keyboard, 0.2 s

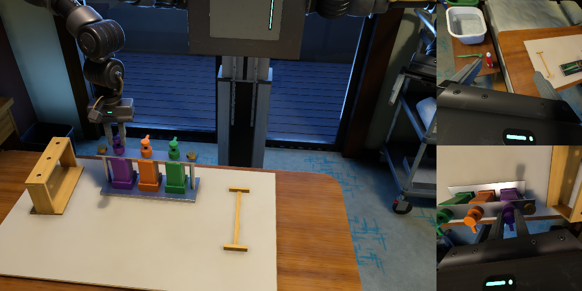R -273 637 846, -1 100 0, -100 -1 -4, 22. L 467 473 759, -42 64 -65, -85 -3 53, 110. Base. Camera 820, 0 61 79, 100 -1 0

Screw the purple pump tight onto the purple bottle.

R> e21 x8
